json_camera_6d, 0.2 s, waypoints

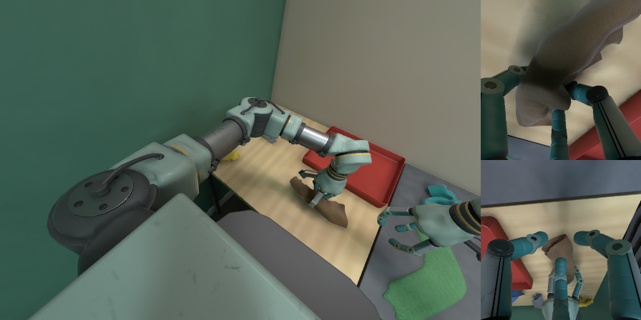R 425 196 446, -15 52 84, -97 9 -22, 40, tips 0 -28 147, 24 14 147, -24 14 147. L 295 136 607, 1 64 77, -28 -74 61, 24, tips 0 7 148, 37 -22 146, -6 -8 149. Base. Camera 591, 0 -64 -77
{"right": {"position": [0.425, 0.196, 0.446], "rotation": [0.191, 0.852, -0.488, -0.971, 0.090, -0.223], "gripper": 0.040, "thumb": [0.000, -0.028, 0.147], "index": [0.024, 0.014, 0.147], "middle": [-0.024, 0.014, 0.147]}, "left": {"position": [0.295, 0.136, 0.607], "rotation": [-0.959, 0.223, -0.174, -0.283, -0.738, 0.612], "gripper": 0.024, "thumb": [0.000, 0.007, 0.148], "index": [0.037, -0.022, 0.146], "middle": [-0.006, -0.008, 0.149]}, "base": [0.000, 0.000, 0.000]}

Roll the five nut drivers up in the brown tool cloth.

{"right": {"position": [0.425, 0.196, 0.446], "rotation": [0.191, 0.852, -0.488, -0.971, 0.090, -0.222], "gripper": 0.040, "thumb": [0.000, -0.028, 0.147], "index": [0.025, 0.014, 0.147], "middle": [-0.024, 0.014, 0.147]}, "left": {"position": [0.295, 0.129, 0.598], "rotation": [-0.959, 0.222, -0.175, -0.283, -0.738, 0.613], "gripper": 0.009, "thumb": [0.000, -0.003, 0.144], "index": [0.036, -0.021, 0.146], "middle": [0.005, 0.002, 0.142]}, "base": [0.000, 0.000, 0.000]}
